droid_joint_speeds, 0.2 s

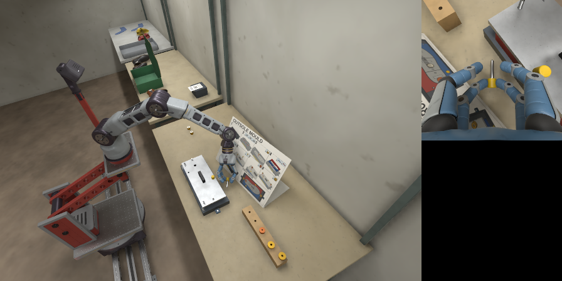R joints 32 58 69 -42 61 -156, 810 -500 52, -31 -49 -81, -84 54 -1, 30, tips 18 -23 146, 18 23 146, -18 14 147, -18 -14 148. Torso joints 378. Base. Camera 536 -1144 1035, 23 68 -69, 90 -41 -11

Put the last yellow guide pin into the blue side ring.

[0.01, -0.06, -0.03, 0.07, 0.08, -0.02, 0.76, 0.000, 0.000, 0.000, 0.000, 0.000, 0.000, 0.000, 0.000, 0.000, 0.000, 0.000, 0.000, 0.000, 0.000, 0.000, 0.00]
